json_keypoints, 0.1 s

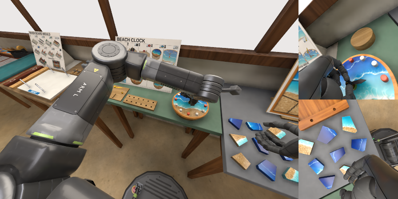R 435 -271 899, 71 34 -61, -55 -26 -79, 20, tips 15 30 125, 21 65 125, 4 65 125, -13 65 121, -27 67 109. L 537 -17 843, 4 2 -100, -95 -32 -5, 1, tips 18 -35 106, 19 -58 108, 7 -44 64, -10 -42 57, -22 -41 52. Base. Camera 158 30 1253, 59 29 -75, 37 -93 -7
{"right": {"points": [349.8, -312.5, 972.9, 446.3, -266.0, 915.2, 424.1, -276.6, 883.4], "thumb": [15.4, 29.5, 124.6], "index": [21.1, 64.7, 125.0], "middle": [4.5, 64.7, 124.9], "ring": [-12.8, 64.9, 121.1], "little": [-27.2, 66.6, 109.1]}, "left": {"points": [532.1, -18.9, 962.8, 527.5, -20.0, 842.5, 547.1, -13.4, 843.5], "thumb": [18.5, -35.2, 105.7], "index": [19.2, -57.6, 108.0], "middle": [6.8, -44.3, 63.9], "ring": [-9.8, -42.3, 57.3], "little": [-21.8, -41.4, 52.0]}, "base": [0.0, 0.0, 0.000]}

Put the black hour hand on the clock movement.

{"right": {"points": [350.1, -312.4, 972.8, 446.7, -265.9, 915.3, 424.3, -276.6, 883.2], "thumb": [15.3, 29.2, 124.8], "middle": [4.5, 65.0, 124.6], "ring": [-12.8, 64.8, 121.1], "little": [-27.0, 67.0, 109.0]}, "left": {"points": [531.9, -19.0, 960.9, 527.4, -19.9, 840.5, 546.4, -13.6, 841.4], "thumb": [19.8, -44.5, 101.1], "index": [20.5, -47.7, 103.0], "middle": [6.8, -44.8, 63.1], "ring": [-9.9, -43.1, 56.0], "little": [-21.6, -41.8, 51.3]}, "base": [0.1, 0.0, 0.000]}
